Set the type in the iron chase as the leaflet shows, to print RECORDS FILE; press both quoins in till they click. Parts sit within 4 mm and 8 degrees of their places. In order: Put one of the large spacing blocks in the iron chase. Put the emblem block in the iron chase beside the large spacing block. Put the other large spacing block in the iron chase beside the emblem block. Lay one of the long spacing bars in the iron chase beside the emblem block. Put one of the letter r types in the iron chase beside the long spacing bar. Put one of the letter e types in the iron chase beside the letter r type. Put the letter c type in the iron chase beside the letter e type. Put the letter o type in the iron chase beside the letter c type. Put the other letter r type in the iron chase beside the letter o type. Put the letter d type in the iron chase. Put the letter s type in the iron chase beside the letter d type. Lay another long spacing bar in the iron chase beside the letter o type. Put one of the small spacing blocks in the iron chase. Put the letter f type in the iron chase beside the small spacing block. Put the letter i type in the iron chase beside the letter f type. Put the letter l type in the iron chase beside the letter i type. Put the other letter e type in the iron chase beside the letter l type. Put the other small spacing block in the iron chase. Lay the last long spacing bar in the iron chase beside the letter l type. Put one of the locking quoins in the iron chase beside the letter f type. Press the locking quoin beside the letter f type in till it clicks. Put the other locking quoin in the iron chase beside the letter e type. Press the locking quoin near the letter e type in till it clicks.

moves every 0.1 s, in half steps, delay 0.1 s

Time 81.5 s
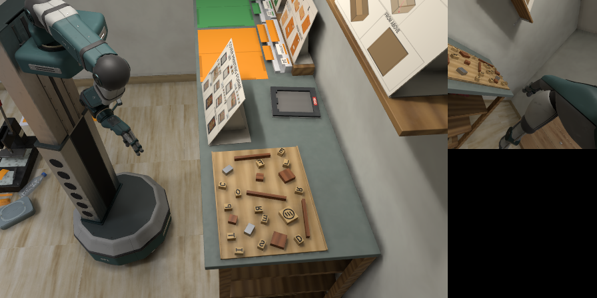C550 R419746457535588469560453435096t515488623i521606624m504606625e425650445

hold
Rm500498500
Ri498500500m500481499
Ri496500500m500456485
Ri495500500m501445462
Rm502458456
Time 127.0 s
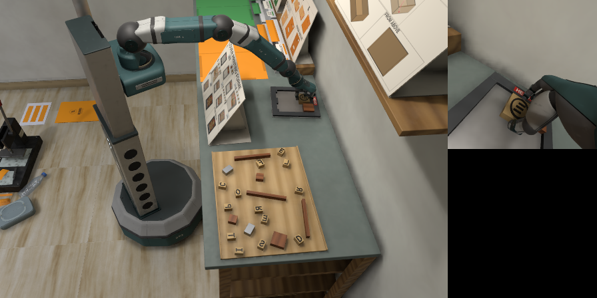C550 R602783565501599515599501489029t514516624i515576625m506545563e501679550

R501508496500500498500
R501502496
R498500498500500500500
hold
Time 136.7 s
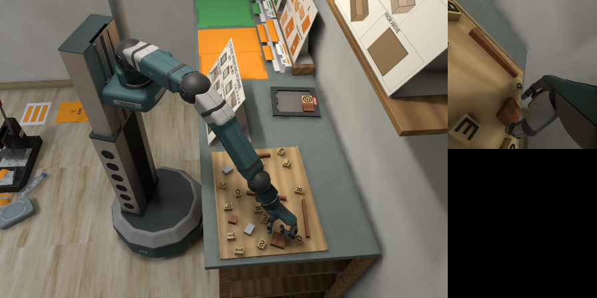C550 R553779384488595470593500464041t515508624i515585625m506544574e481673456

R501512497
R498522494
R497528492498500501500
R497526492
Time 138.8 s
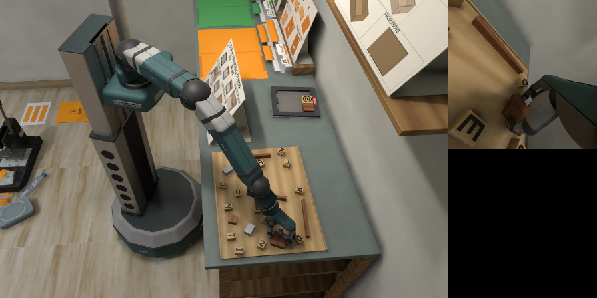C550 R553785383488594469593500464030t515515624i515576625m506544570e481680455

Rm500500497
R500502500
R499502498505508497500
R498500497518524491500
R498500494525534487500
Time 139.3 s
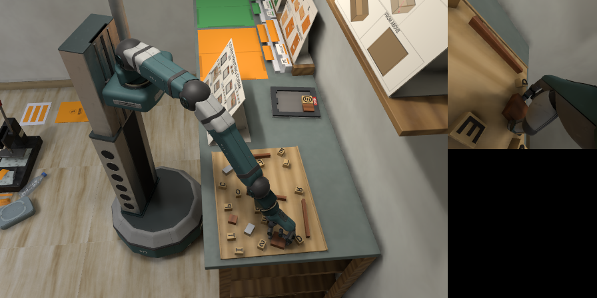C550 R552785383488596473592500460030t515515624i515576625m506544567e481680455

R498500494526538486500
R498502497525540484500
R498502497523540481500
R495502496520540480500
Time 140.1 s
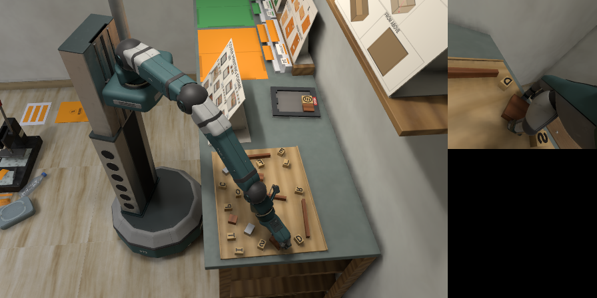C550 R552785382512599507554500416030t515515624i515576625m506544567e479682453

R497500499506514491500
R500490500t500505499
R500476500500500500500
R502460499496492505500
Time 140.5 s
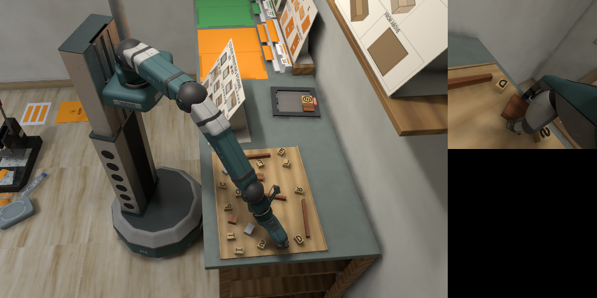C550 R552784382519598510545500411030t517515624i515576626m506544566e478680452

R503452501491476515500
R488446484490476518500
R457440454495494510500
R431436432499510503500
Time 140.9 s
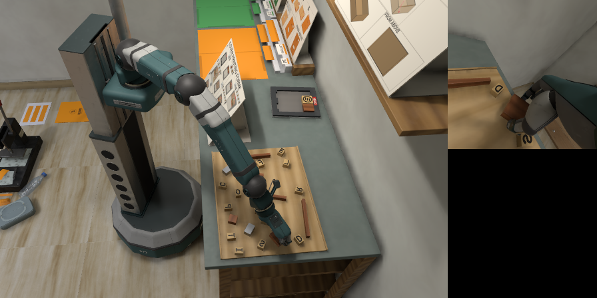C550 R550774379509599506556500417030t516515624i515576626m506544566e477673452

R423436423500516500500
R441452440500512500500
R472476470500506500500
R492494491
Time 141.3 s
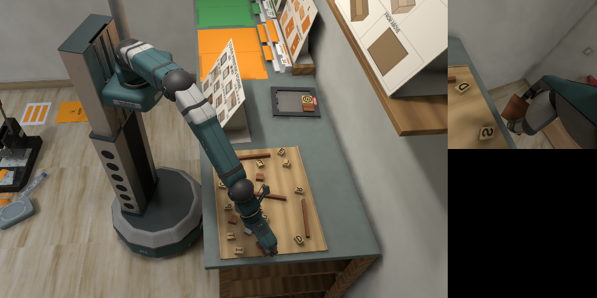C550 R536762366509599505548500412030t516515624i515576626m506544566e470665448

hold
Rt499505500
hold
R498500504
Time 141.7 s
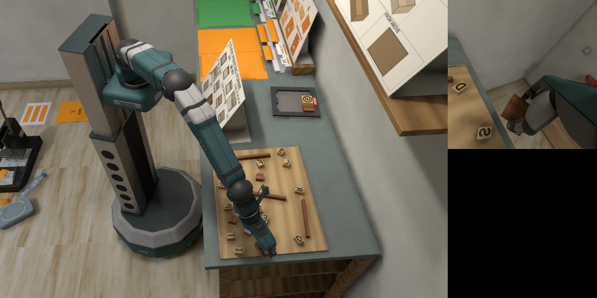C550 R536762366509599505547500412030t516515624i515576626m506544566e469665448

R489500516
R479500527
R482500521
hold
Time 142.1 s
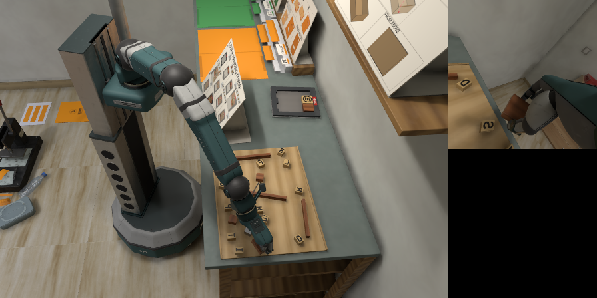C550 R533762369510599504547499412030t515515624i515576626m506544566e469660449

R500500500
hold
hold
B493500506
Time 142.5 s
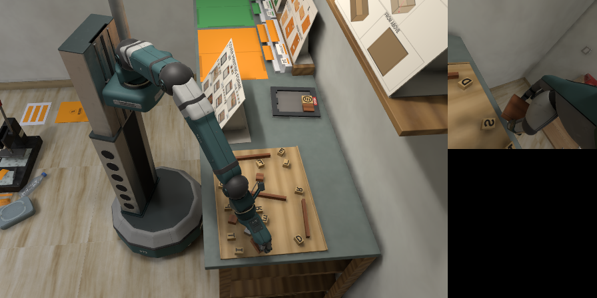C550 R533762369509599505547500412030t515515624i515576626m506544566e468659449

B482500515
B469499527
R496494505 B457498538
B448498545
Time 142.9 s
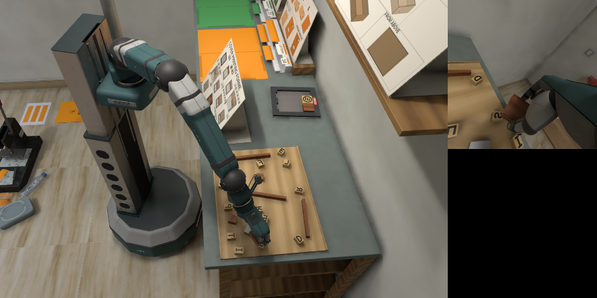C550 R532762379509599505552500415030t515515624i515576626m506544566e464659453

B442497549
B437497553
B436497552
B439497550
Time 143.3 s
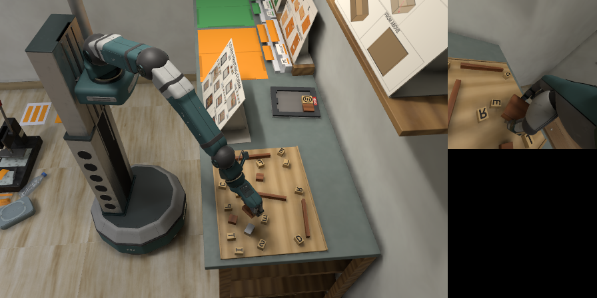C550 R526762404508599506564500424030t515515624i515576626m506544566e449659467

B444497547
B451498540
B461499531
B473499522
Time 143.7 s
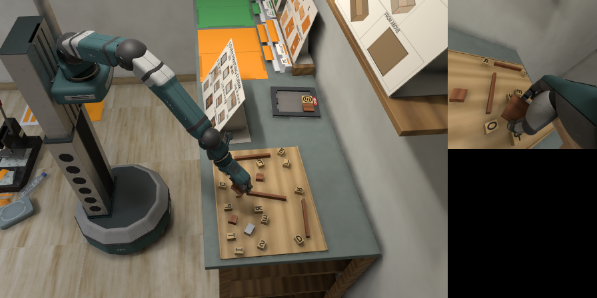C550 R517762425508599507574499433030t515515624i515576626m506544566e432659478

B486499512
R504502499 B499500506
B513500511
R502502500 B527500523
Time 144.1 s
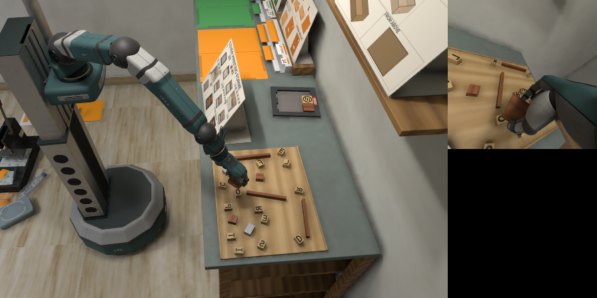C550 R516762431507599508577499436030t515515624i515576626m506544566e427659481

R505502503 B539501536
B549502548
R502502502 B557502554
B562503557
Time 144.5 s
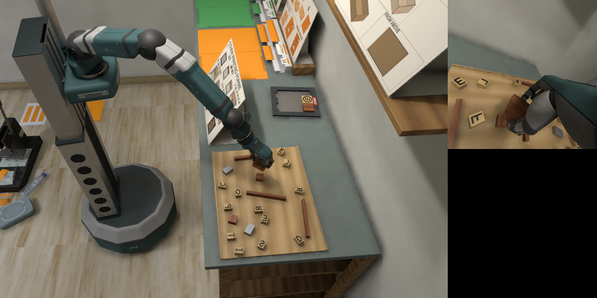C550 R544762455506599509583500445030t515515624i515576626m506544566e446659492

R502500502 B563503560
B562503559
R498498500 B558503554
B552502549
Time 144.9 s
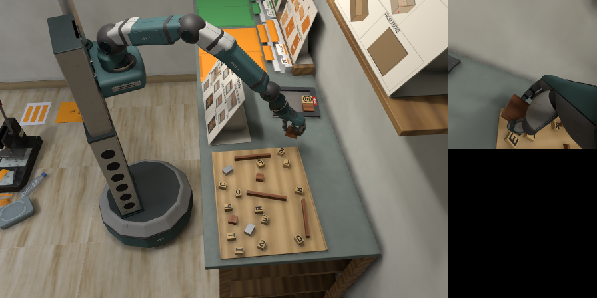C550 R579762497504599510592500460030t515515624i515576626m506544566e476659516

B543502539
B531501529
R496496499 B518501516
R495496495
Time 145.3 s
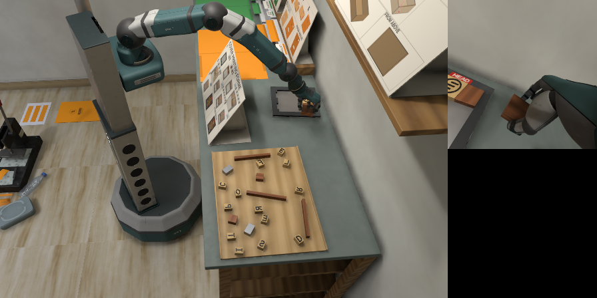C550 R597762526503599510596500471030t515515624i515576626m506544566e494659535

hold
hold
hold
hold
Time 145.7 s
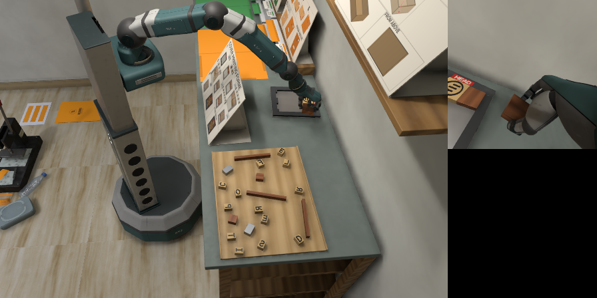C550 R597762526504599510596500471030t515515624i515576626m506544566e495659537

hold
R503510544500494498500
R510522588500488498500t501509499i501492499m500501499
R512526607502486498500i501491499m500501498
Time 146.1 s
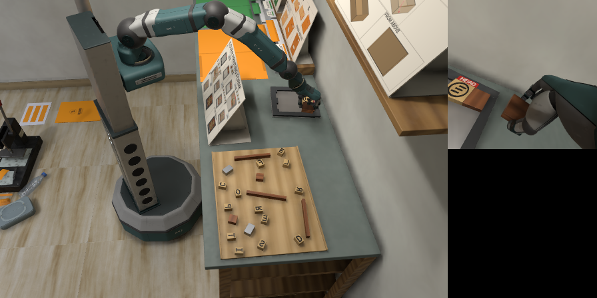C550 R597763532504599510596499474030t515515624i515576626m506544566e496659538

R510524606502486498500t501511499i501490499
R508526604502486498500m500500498
R512526607502486498500i501490498
R511526609502486498500
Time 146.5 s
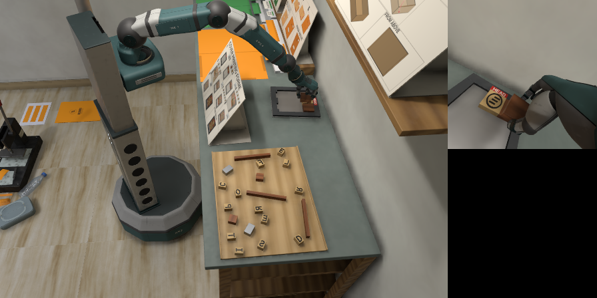C550 R600769554503599512599499484030t516516624i515576626m506545564e498664548

R510526605502486498500
R507530590502488498500
R506532569502492498500
R504522540500496498500
